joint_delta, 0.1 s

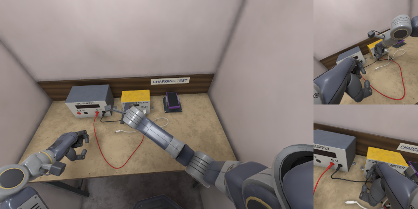R joints -9 29 -35 79 -7 -64 74, 558 72 69, 14 43 -89, 95 -30 1, 9, tips 18 30 107, 18 64 108, 7 44 74, -10 41 66, -21 39 60. L joints 28 -6 3 129 44 -90 -24, 381 204 158, 16 -34 -93, -96 17 -23, 11, tips 18 -29 106, 18 -65 108, 6 -44 74, -10 -40 66, -21 -39 60. Torso joints 614. Base. Camera 109 -15 672, 63 -14 -76, -21 -98 0

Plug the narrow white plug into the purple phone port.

R554474480507608582318499t500500500i500500500m500500500r500500499l500500500 L500500500500500500500499t500501501i500500500m500500500r500500500l500500500 B500500500
